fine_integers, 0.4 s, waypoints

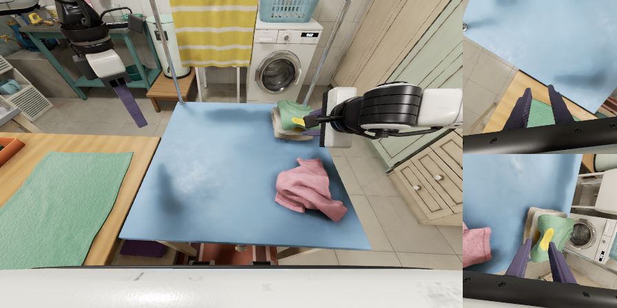R 520 -244 896, 68 -3 -73, 73 -2 68, 37. L 484 256 956, 0 0 -100, -79 -62 0, 36. Base. Head 0 52. Camera 145 0 1229, 61 0 -79, 0 -100 0
51972,-24358,89639,18042,17507,6842,3686,48362,25593,95569,28253,-13718,-12,3597,0,0,0,12,9093

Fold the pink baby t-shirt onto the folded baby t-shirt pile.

49567,-24171,91834,19649,18915,4915,3686,48394,25617,95541,28253,-13720,-10,3597,10,-3,-2,11,9088
